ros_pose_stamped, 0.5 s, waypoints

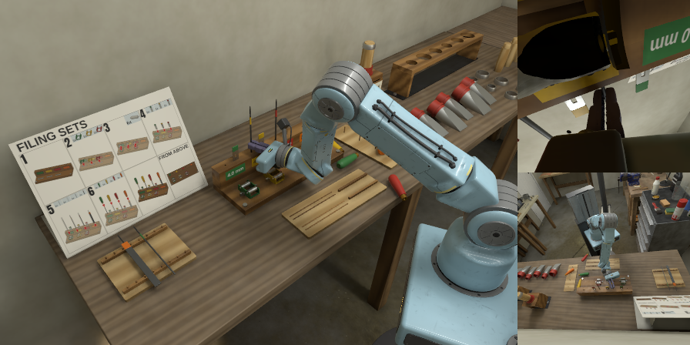R 669 -141 108, 99 -15 0, 15 99 0, 3. Camera 260 765 819, 31 -71 -63, -92 -39 -1
pose: {position: {x: 0.6686, y: -0.1413, z: 0.1082}, orientation: {x: 0.051, y: 0.705, z: -0.055, w: 0.705}}
gripper: {position: 0.0033}

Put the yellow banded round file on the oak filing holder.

pose: {position: {x: 0.6687, y: -0.1414, z: 0.0936}, orientation: {x: 0.051, y: 0.705, z: -0.055, w: 0.705}}
gripper: {position: 0.0000}
